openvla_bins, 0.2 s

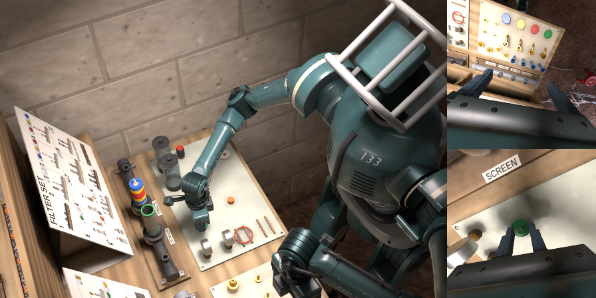R -71 231 1748, 5 62 78, -25 -75 61, 30. L 147 310 1174, 5 62 78, 48 67 -57, 110. Base. Camera 1530, -5 -62 -78

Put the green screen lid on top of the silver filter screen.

128 128 128 128 128 128 29 128 128 128 128 128 128 255 128 128 128
